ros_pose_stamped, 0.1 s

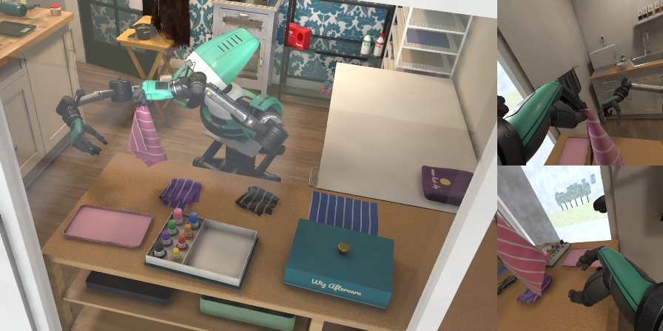R 670 -134 964, -37 76 -53, 87 49 9, 51, tips 15 14 124, 24 79 126, 6 79 125, -10 40 66, -22 39 59. L 605 31 1186, 15 -58 -80, -71 50 -50, 0, tips 14 -39 125, 25 -47 125, 5 -50 126, -10 -43 56, -22 -42 51. Base. Camera 1556 1143 1993, -67 -46 -59, -60 79 7
right_pose: {position: {x: 0.6703, y: -0.1340, z: 0.9642}, orientation: {x: -0.423, y: -0.767, z: -0.277, w: 0.396}}
right_gripper: {position: 0.0507}
right_thumb: {thumb_x: 0.0147, thumb_y: 0.0137, thumb_z: 0.1241}
right_index: {index_x: 0.0236, index_y: 0.0793, index_z: 0.1255}
right_middle: {middle_x: 0.0061, middle_y: 0.0794, middle_z: 0.1253}
right_ring: {ring_x: -0.0100, ring_y: 0.0403, ring_z: 0.0657}
right_little: {little_x: -0.0217, little_y: 0.0394, little_z: 0.0594}
left_pose: {position: {x: 0.6048, y: 0.0308, z: 1.1862}, orientation: {x: 0.390, y: -0.866, z: 0.309, w: 0.051}}
left_gripper: {position: 0.0000}
left_thumb: {thumb_x: 0.0145, thumb_y: -0.0394, thumb_z: 0.1250}
left_index: {index_x: 0.0250, index_y: -0.0471, index_z: 0.1245}
left_middle: {middle_x: 0.0049, middle_y: -0.0497, middle_z: 0.1263}
left_ring: {ring_x: -0.0101, ring_y: -0.0430, ring_z: 0.0559}
left_little: {little_x: -0.0221, little_y: -0.0421, little_z: 0.0507}
base: {forward: 0.0000, left: 0.0000, turn_left: 0.000}

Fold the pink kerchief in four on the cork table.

right_pose: {position: {x: 0.6703, y: -0.1339, z: 0.9639}, orientation: {x: -0.423, y: -0.766, z: -0.277, w: 0.396}}
right_gripper: {position: 0.0511}
right_thumb: {thumb_x: 0.0146, thumb_y: 0.0138, thumb_z: 0.1241}
right_index: {index_x: 0.0242, index_y: 0.0788, index_z: 0.1257}
right_middle: {middle_x: 0.0061, middle_y: 0.0795, middle_z: 0.1252}
right_ring: {ring_x: -0.0100, ring_y: 0.0404, ring_z: 0.0653}
right_little: {little_x: -0.0215, little_y: 0.0394, little_z: 0.0595}
left_pose: {position: {x: 0.6042, y: 0.0270, z: 1.1870}, orientation: {x: 0.321, y: -0.893, z: 0.308, w: 0.075}}
left_thumb: {thumb_x: 0.0161, thumb_y: -0.0569, thumb_z: 0.1186}
left_index: {index_x: 0.0217, index_y: -0.0403, index_z: 0.1216}
left_middle: {middle_x: 0.0049, middle_y: -0.0403, middle_z: 0.1211}
left_ring: {ring_x: -0.0102, ring_y: -0.0433, ring_z: 0.0558}
left_little: {little_x: -0.0214, little_y: -0.0414, little_z: 0.0512}
base: {forward: -0.0002, left: 0.0001, turn_left: 0.001}
